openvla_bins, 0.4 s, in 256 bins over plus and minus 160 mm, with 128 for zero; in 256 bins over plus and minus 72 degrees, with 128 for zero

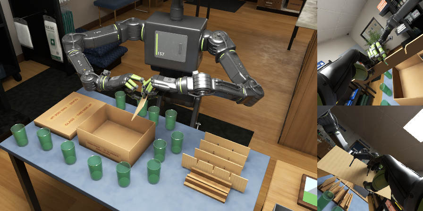R -70 -52 1158, 78 62 13, 58 -62 -53, 45, tips 15 17 124, 24 75 125, 6 77 125, -10 40 66, -21 39 60. L -44 -38 1096, -64 59 49, 74 65 18, 0, tips 15 -39 124, 24 -53 125, 6 -52 125, -10 -42 56, -22 -42 51. Base. Camera 981, 3 -80 -60

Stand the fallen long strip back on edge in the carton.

128 128 128 128 128 128 144 128 121 128 128 136 128 128 134 128 128 128 128 128 128 128 128 128 128 128 128 128 0 128 128 128 128 128 128 128 128 128 128 128 128 128 128 128 128 128 128
